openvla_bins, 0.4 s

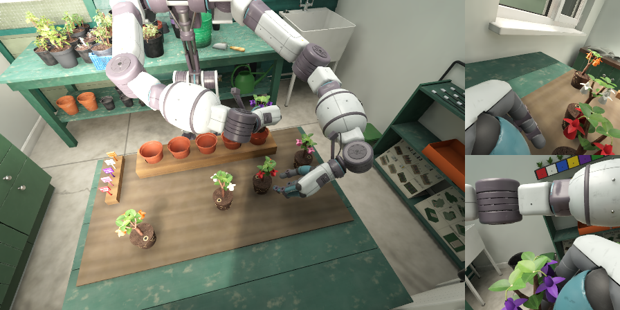R 110 -158 826, -10 -18 98, 99 -12 8, 0, tips 21 43 152, 25 69 154, 9 55 79. L 171 95 745, -65 12 75, 51 -67 54, 22, tips 21 -28 153, 22 -87 155, 9 -54 93. Base. Camera 733, -1 -64 -76

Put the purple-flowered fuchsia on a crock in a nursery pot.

129 144 148 127 128 128 0 128 128 128 128 128 128 128 129 127 128 128 128 128 128 128 47 128 128 128 128 128 128 128 128 128 128 128 128
